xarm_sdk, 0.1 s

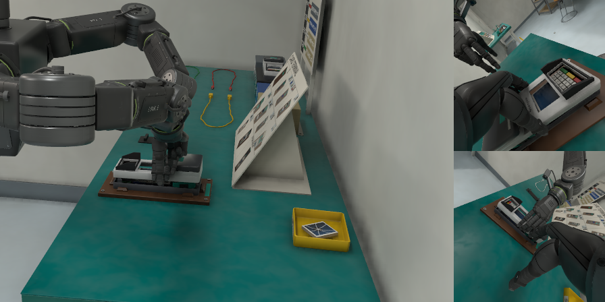R 396 -104 114, 3 0 -100, 14 99 0, 81, tips 13 -10 103, 20 87 105, 5 89 106, -8 34 56, -18 33 50. L 390 49 53, -4 -2 -100, 16 99 -2, 74, tips 12 5 105, 18 -82 107, 3 -80 107, -10 -80 104, -23 -90 84. Base. Camera 382 -1179 568, 12 93 -35, 99 -10 8
right.set_servo_cartesian([396.4, -103.8, 113.9, -180.0, 1.9, 172.1])
right.set_gripper_position(850)
right.move_thumb(12.8, -10.4, 103.3)
right.move_index(20.1, 87.4, 104.9)
right.move_middle(5.3, 89.4, 105.5)
right.move_ring(-8.5, 34.0, 55.7)
right.move_little(-18.1, 32.7, 49.9)
left.set_servo_cartesian([389.8, 48.5, 53.0, -178.7, -2.0, 170.6])
left.set_gripper_position(776)
left.move_thumb(11.7, 5.4, 104.5)
left.move_index(18.1, -81.7, 106.5)
left.move_middle(3.4, -79.9, 106.5)
left.move_ring(-10.4, -80.3, 103.8)
left.move_little(-23.1, -89.9, 84.2)
base.move(0.0, 0.0, 0.0)

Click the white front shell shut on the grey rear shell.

right.move_thumb(12.9, -10.5, 103.5)
right.move_index(20.2, 89.0, 104.3)
right.move_middle(5.2, 89.6, 105.5)
right.move_ring(-8.5, 34.0, 55.3)
right.move_little(-17.7, 32.7, 49.4)
left.set_servo_cartesian([389.8, 48.7, 50.3, -178.7, -1.8, 170.6])
left.set_gripper_position(613)
left.move_thumb(10.6, -38.4, 102.6)
left.move_index(17.5, -60.5, 108.3)
left.move_middle(4.1, -61.8, 104.5)
left.move_ring(-9.8, -72.9, 103.9)
left.move_little(-23.1, -89.7, 84.9)
base.move(0.2, 0.0, 0.0)
